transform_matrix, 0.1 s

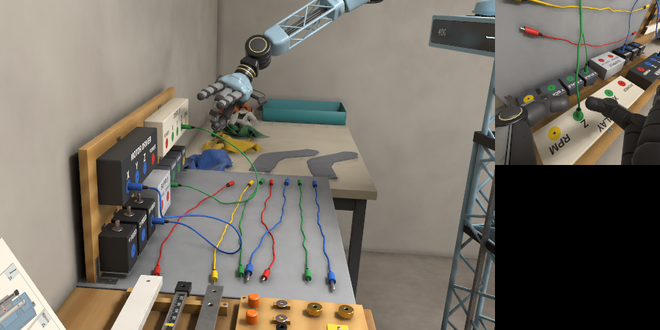R 705 -321 186, 54 45 -71, 20 75 63, 23, tips 0 -25 158, 30 125 157, 0 22 160, -30 124 157. Base. Camera 880 1143 529, -18 -94 -30, -98 18 4
matrix: -0.815 0.205 0.542 0.705 0.486 0.752 0.446 -0.321 -0.316 0.627 -0.712 0.186; gripper: 0.023; thumb: 0.000 -0.025 0.158; index: 0.030 0.125 0.157; middle: 0.000 0.022 0.160; ring: -0.030 0.124 0.157
base: 0.000 0.000 0.000

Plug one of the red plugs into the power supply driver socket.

matrix: -0.829 0.216 0.516 0.696 0.439 0.822 0.362 -0.318 -0.346 0.527 -0.777 0.188; thumb: 0.000 -0.024 0.158; index: 0.030 0.124 0.157; middle: 0.000 0.023 0.160; ring: -0.030 0.125 0.157
